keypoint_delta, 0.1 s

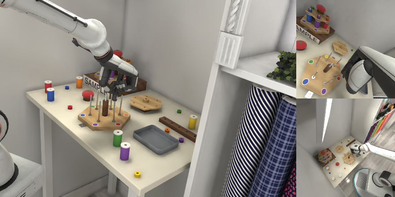R -69 462 1014, 1 100 1, 73 -2 69, 0, tips 30 62 114, 25 63 175, 9 62 105, -14 57 94, -32 55 85. Camera 587, 5 41 91, 99 -12 0

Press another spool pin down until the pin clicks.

R499512499498500498498500498t500501500i499507502m500500500r500500500l500500500
